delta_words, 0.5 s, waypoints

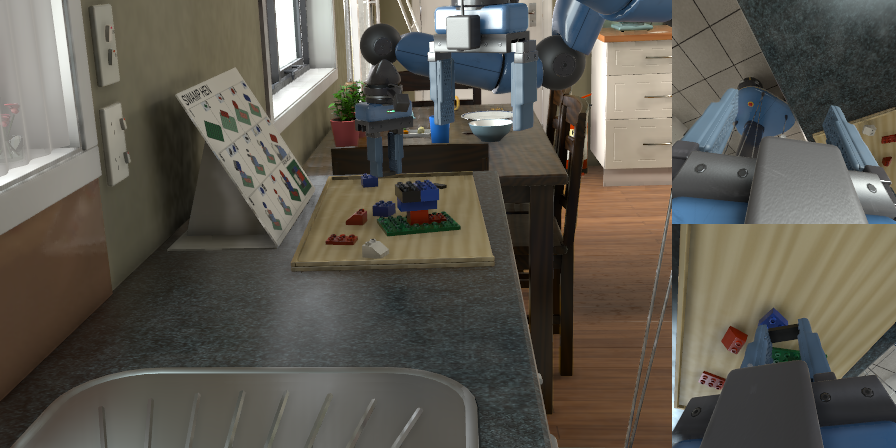R 72 353 1700, 0 100 1, 87 0 49, 31. L 157 167 1065, 0 100 0, -75 0 66, 94. Base. Camera 1342, -1 26 97, 100 6 0

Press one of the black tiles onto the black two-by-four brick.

R right 26 up 15 near 92 cw 20 close 31 L right 0 B500500500
